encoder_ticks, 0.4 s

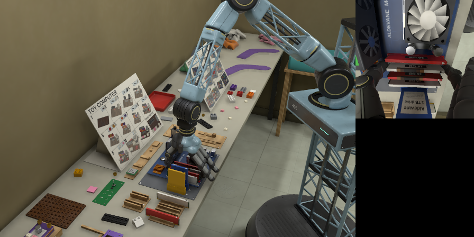R joints 28 49 31 112 -46 33 -105, 664 -39 32, -1 0 -100, -76 65 1, 130, tips 0 -76 176, 30 121 160, 0 78 178, -30 122 160. Torso joints 516. Camera 1098 1171 1015, -27 -82 -50, -95 30 1
2368,2608,2401,3317,1524,2421,852,130,0,-76,176,30,121,160,0,78,178,-30,122,160,516

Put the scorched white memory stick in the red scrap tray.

2369,2608,2401,3317,1524,2422,851,112,0,-60,180,30,115,165,0,45,182,-30,115,165,516
